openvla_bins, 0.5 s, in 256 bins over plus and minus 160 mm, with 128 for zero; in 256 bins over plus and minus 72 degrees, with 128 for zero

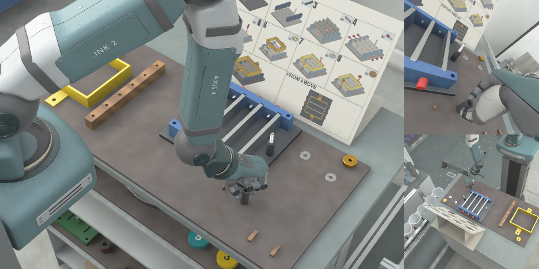R 90 120 1284, 0 67 74, 95 -24 21, 6, tips 16 32 124, 16 63 125, 6 43 74. Base. Camera 1079, 0 -67 -74

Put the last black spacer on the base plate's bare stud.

128 128 128 128 128 128 0 129 136 125 130 120 125 128 128 125 128 128 128
